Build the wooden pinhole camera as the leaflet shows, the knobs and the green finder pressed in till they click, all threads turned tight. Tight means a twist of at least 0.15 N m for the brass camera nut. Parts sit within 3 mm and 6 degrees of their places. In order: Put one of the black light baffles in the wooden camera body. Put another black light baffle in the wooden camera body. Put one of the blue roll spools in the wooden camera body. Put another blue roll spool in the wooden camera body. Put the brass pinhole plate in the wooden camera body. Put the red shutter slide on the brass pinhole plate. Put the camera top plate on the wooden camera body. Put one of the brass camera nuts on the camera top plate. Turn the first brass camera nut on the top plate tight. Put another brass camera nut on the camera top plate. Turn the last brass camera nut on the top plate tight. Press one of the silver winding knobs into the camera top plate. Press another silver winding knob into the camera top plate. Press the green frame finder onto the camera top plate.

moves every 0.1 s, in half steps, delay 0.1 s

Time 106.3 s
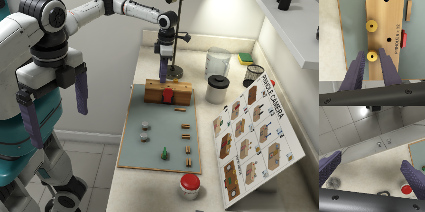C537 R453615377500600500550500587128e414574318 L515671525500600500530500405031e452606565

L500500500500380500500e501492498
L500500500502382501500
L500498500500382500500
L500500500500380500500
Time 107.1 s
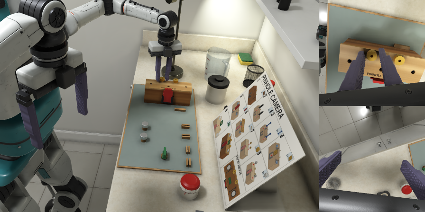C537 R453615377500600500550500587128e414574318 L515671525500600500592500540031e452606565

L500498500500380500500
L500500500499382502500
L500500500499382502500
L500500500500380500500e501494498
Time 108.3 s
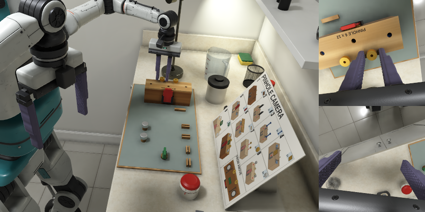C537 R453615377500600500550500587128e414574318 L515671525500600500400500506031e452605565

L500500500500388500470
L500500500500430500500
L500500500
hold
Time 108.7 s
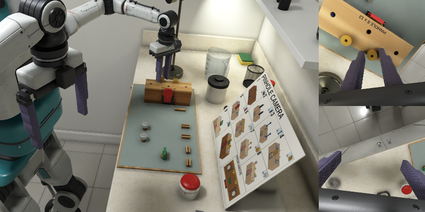C537 R453615377500600500550500587128e414574318 L515671525500600500423500436031e452605565

hold
hold
hold
hold
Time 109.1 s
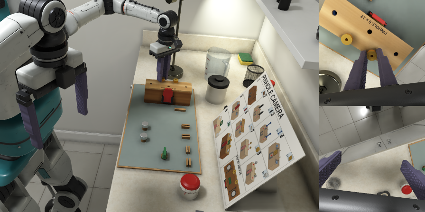C537 R453615377500600500550500587128e414574318 L515671525500600500424500435021e452605565

hold
hold
L500500500500548500500e501492498
L500500500500598500500
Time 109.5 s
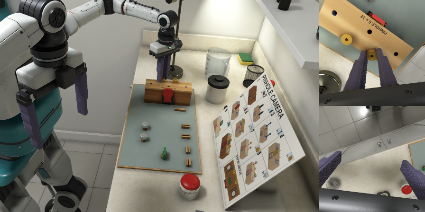C537 R453615377500600500550500587128e414574318 L515671525500600500424500436021e452605565

L500500500500618500500
L500500500500618500500
L500500500500618500500
L500500500500620500500
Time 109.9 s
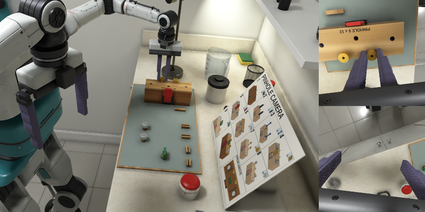C537 R453615377500600500550500587128e414574318 L515671525500600500400500510021e452605565

L500500500500620500500e497496501
L500500500500618500500
L500500500500618500500
L500500500500620500500
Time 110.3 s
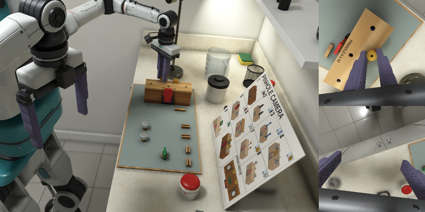C537 R453615377500600500550500587128e414574318 L515671525500600500445500584021e452605565

L500500500500620500500
L500500500500620500500e497498501
L500500500500618500500
L500500500500618500500
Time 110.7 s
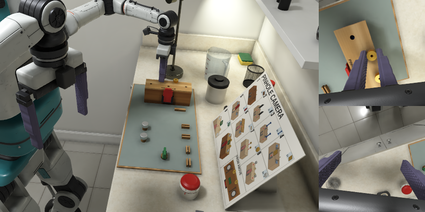C537 R453615377500600500550500587128e414574318 L515671525500600500531500595021e452605565

L500500500500620500500
L500500500500620500500e501494498
L500500500500618500500
L500500500500618500500
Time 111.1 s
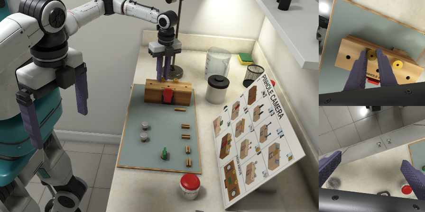C537 R453615377500600500550500587128e414574318 L515671525500600500593500536021e452605565

L500500500500620500500
L500500500500620500500
L500500500500618500500
L500500500500618500500e503496497
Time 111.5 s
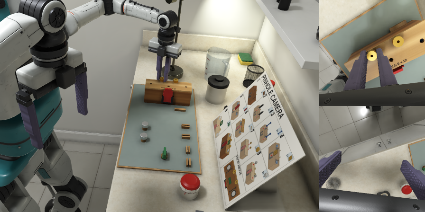C537 R453615377500600500550500587128e414574318 L515671525500600500586500450021e452606565

L500500500500620500500
L500500500500620500500
L500500500500618500500
L500500500500610500510
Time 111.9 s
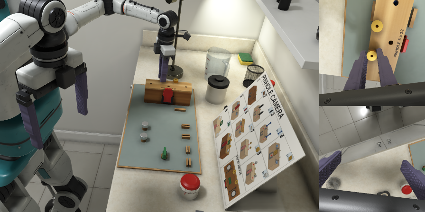C537 R453615377500600500550500587128e414575318 L515671525500600500515500401021e452606565

L500500500500570500500
L500500500500526500500
hold
L500500500500492500500e497492501
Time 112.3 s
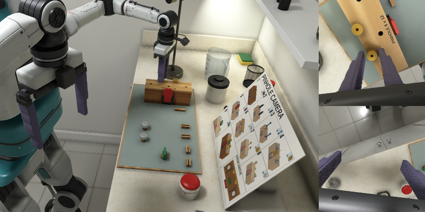C537 R453615377500600500550500587128e414575318 L515671525500600500463500407031e452606565

L500500500500450500500
L500500500500406500500
L500500500500384500500
L500500500500380500500
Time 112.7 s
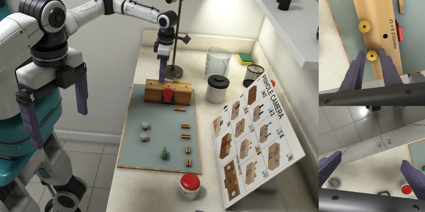C537 R453615377500600500550500587128e414574318 L515671525500600500509500400031e452606565

L500500500500382500500e501496498
L500500500500382500500
L500500500500380500500
L500500500500380500500
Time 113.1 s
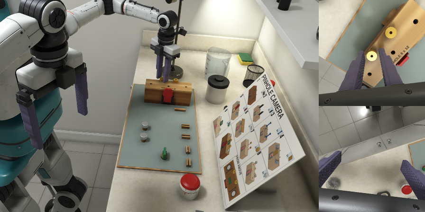C537 R453615377500600500550500587128e414574318 L515671525500600500583500444031e451606565

L500500500500382500500
L500500500500382500500e503494497
L500500500499380502500
L500500500500380500500
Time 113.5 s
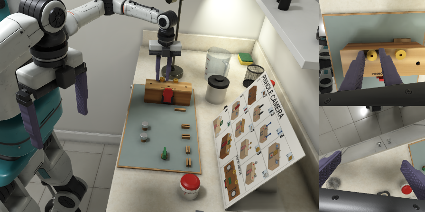C537 R453615377500600500550500587128e414574318 L515671525500600500598500519031e452606565

L499502502500382500500
L500500500500382500500
L500500500500380500500e500496500
L500500500500380500500
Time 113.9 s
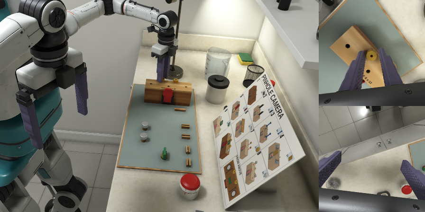C537 R453615377500600500550500587128e414574318 L515671525500600500547500588031e452606565

L500498500500382500500
L500500500499382502500
L500500500498380499500e498492499
L498500499500380500500
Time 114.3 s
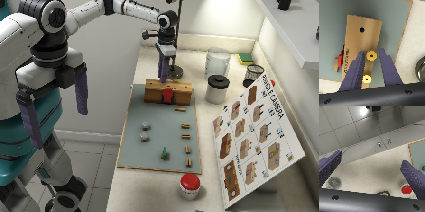C537 R453615377500600500550500587128e414574318 L515671525500600500461500592031e452606565

L500498500500382500500
L500502500500382500500
L500502500500380500500
L500500500500380500500
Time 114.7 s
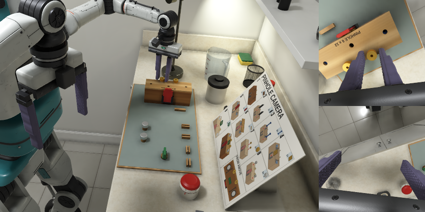C537 R453615377500600500550500587128e414574318 L515671525500600500404500527031e452605565

L500500500500382500500
L500500500500390500469e495494502
L500500500500430500500
hold
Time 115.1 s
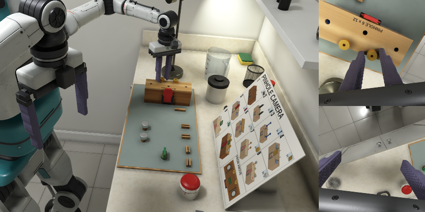C537 R453615377500600500550500587128e414574318 L515671525499600500417499444031e452605565

L500500500500496500500
hold
hold
L500500500
